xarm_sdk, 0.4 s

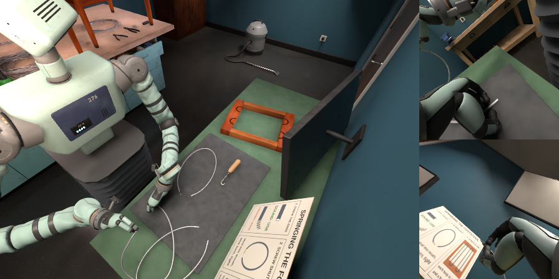R 436 -151 179, 87 22 -44, 43 7 90, 0, tips 15 32 91, 16 43 92, 5 36 59. L 341 -29 5, -12 -2 -99, -16 99 0, 9, tips 14 -24 90, 15 -55 91, 6 -37 62. Base. Camera 720 -182 834, -37 54 -76, 82 58 1
right.set_servo_cartesian([436.3, -150.9, 179.1, 115.8, -1.9, 103.5])
right.set_gripper_position(0)
right.move_thumb(14.8, 31.7, 90.7)
right.move_index(15.9, 43.0, 92.0)
right.move_middle(5.4, 36.4, 58.5)
left.set_servo_cartesian([341.4, -28.8, 4.7, -179.9, -7.1, -170.7])
left.set_gripper_position(96)
left.move_thumb(14.2, -23.9, 89.9)
left.move_index(14.7, -54.7, 91.1)
left.move_middle(5.6, -36.6, 62.1)
base.move(0.0, 0.0, 0.0)

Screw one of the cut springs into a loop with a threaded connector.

right.set_servo_cartesian([436.3, -151.2, 179.1, 115.8, -1.9, 103.5])
right.set_gripper_position(2)
right.move_thumb(15.5, 37.4, 87.0)
right.move_index(16.8, 38.8, 90.0)
right.move_middle(5.4, 36.4, 58.4)
left.set_servo_cartesian([341.3, -28.7, 3.0, -180.0, -7.1, -170.7])
left.set_gripper_position(7)
left.move_thumb(14.2, -28.8, 90.9)
left.move_index(14.9, -46.8, 91.5)
left.move_middle(5.6, -36.8, 61.8)
base.move(0.0, 0.1, 0.0)
